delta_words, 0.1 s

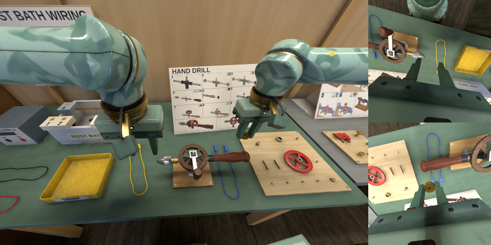R 192 305 263, -2 100 0, -100 -2 -10, 26. L -99 265 179, -1 100 3, -100 -1 -5, 42. Base. Head -12 44. Camera 475, 0 70 72, 100 0 0

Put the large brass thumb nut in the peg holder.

R right 59 down 11 away 17 cw 10 tipright 1 close 8 L right 54 down 11 away 17 tipaway 3 B500500500 E501500
